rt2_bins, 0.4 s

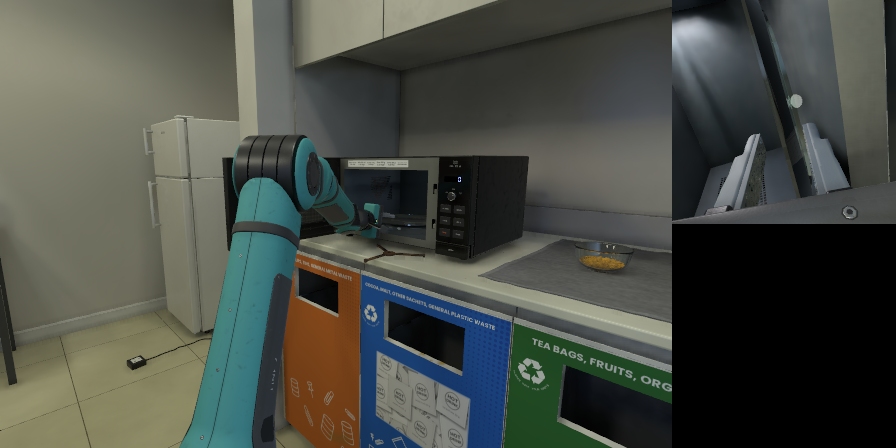R 1057 -19 972, 88 -45 -18, -16 8 -98, 34. Base. Camera -183 -248 1187, 93 32 -17, 32 -95 -1

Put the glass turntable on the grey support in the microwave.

0 95 144 131 133 127 126 176 128 128 128
